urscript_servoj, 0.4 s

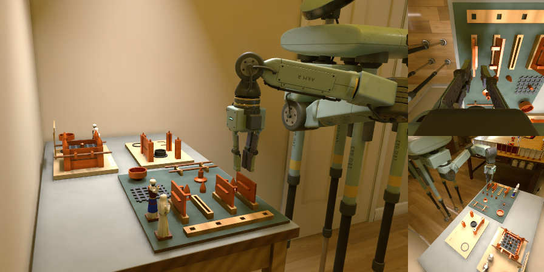R joints -89 105 71 119 68 98 58, 577 177 112, 0 -1 -100, 100 -2 0, 20. Torso joints 591. Base. Camera 1008 834 383, -42 -87 -25, -90 43 3
servoj([-1.5598, 1.8239, 1.2465, 2.0699, 1.1865, 1.7181, 1.0112])
rq_move(212)
set_torso([0.591])
set_base([0.000, 0.000, 0.0000])

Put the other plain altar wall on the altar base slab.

servoj([-1.5871, 1.8087, 1.2597, 2.0739, 1.2092, 1.7196, 1.0409])
